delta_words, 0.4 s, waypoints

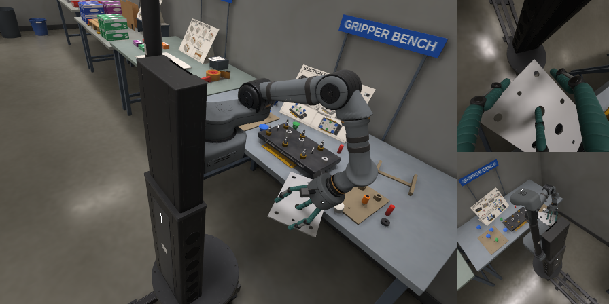R 272 710 636, -45 86 24, -77 -51 39, 100. Base. Camera 748, 5 59 80, 100 -8 0

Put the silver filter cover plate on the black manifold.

R right 59 up 2 away 116 tipaway 1 close 9 B500500500
